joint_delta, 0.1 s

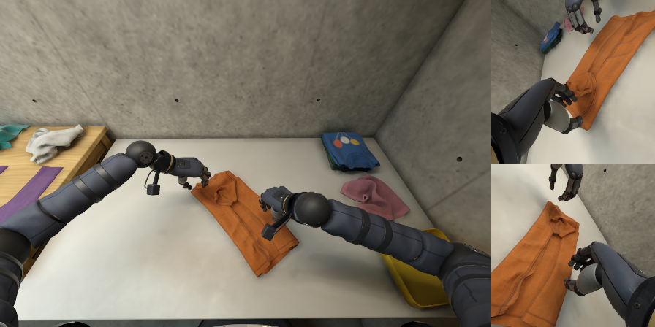R joints 34 42 -63 130 22 -75 41, 410 -79 89, 5 -3 -100, 84 53 2, 26, tips 15 26 124, 22 67 125, 4 67 125, -12 68 122, -27 70 109. L joints 42 49 -52 100 79 -59 -40, 515 173 91, 10 1 -99, -28 96 -2, 33, tips 15 -23 124, 21 -70 125, 4 -71 125, -12 -71 122, -27 -73 109. Torso joints 718. Base. Head 0 49. Camera 128 0 647, 66 0 -75, 0 -100 0

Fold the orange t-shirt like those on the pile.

R530539502474577577405501t501500500i500501500m500500500r500500500l499501501 L502501504493496502520501t500500500i500500500m500500500r500500499l500500500 B500500500
